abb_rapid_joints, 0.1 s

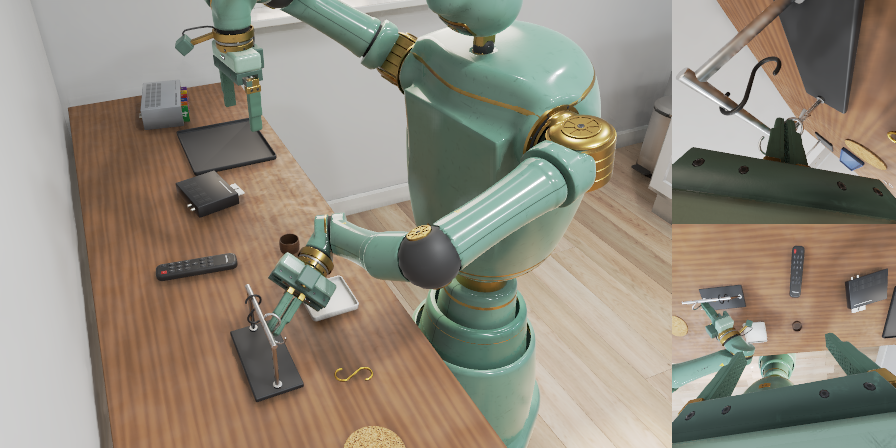R joints 136 34 -103 89 -102 122 -168, 487 -175 379, 0 0 -100, 0 -100 0, 110. L joints 87 7 -113 94 71 -139 32, 568 86 98, 82 46 -36, -58 62 -53, 3. Torso joints 291. Camera 849 803 856, -40 -71 -58, -87 50 -1
T_ROB_R: MoveAbsJ [136.2,33.6,-103.1,89.3,-101.8,122.2,-167.6], vmax, fine, tool0;
T_ROB_R: g_MoveTo 110.0;
T_ROB_L: MoveAbsJ [86.6,7.5,-112.5,94.2,70.6,-138.8,32.0], vmax, fine, tool0;
T_ROB_L: g_MoveTo 2.8;
Set_torso [290.9];

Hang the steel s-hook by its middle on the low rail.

T_ROB_L: MoveAbsJ [86.7,7.2,-113.0,92.8,68.9,-136.2,30.2], vmax, fine, tool0;
T_ROB_L: g_MoveTo 3.3;
